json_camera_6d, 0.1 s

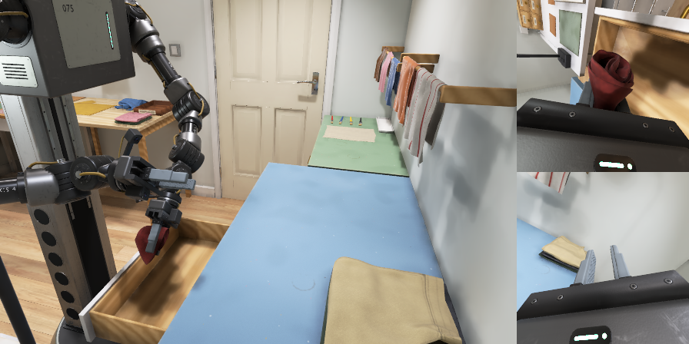R -143 18 645, 96 8 -26, -21 -36 -91, 27. L -276 204 871, -18 90 -40, 15 43 89, 22. Base. Camera 1410, 0 -91 -42
{"right": {"position": [-0.143, 0.018, 0.645], "rotation": [0.168, -0.930, 0.327, -0.211, -0.358, -0.909], "gripper": 0.027}, "left": {"position": [-0.276, 0.204, 0.871], "rotation": [-0.972, -0.099, 0.213, 0.152, 0.428, 0.891], "gripper": 0.022}, "base": [0.000, 0.000, 0.000]}

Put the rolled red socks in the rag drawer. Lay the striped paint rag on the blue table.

{"right": {"position": [-0.143, 0.026, 0.649], "rotation": [0.169, -0.930, 0.327, -0.211, -0.358, -0.910], "gripper": 0.027}, "left": {"position": [-0.275, 0.212, 0.875], "rotation": [-0.972, -0.099, 0.213, 0.152, 0.428, 0.891], "gripper": 0.022}, "base": [0.000, 0.000, 0.000]}
